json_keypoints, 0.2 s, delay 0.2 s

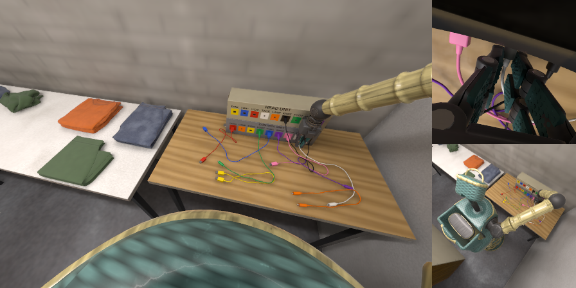R 800 -249 63, 7 0 -100, 7 -100 0, 13. Base. Camera 123 22 702, 63 19 -76, 30 -96 0
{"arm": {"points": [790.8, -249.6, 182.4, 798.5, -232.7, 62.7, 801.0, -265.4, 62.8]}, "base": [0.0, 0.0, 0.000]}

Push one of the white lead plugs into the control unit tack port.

{"arm": {"points": [799.7, -249.1, 182.6, 808.5, -238.5, 63.0, 810.0, -258.5, 63.0]}}
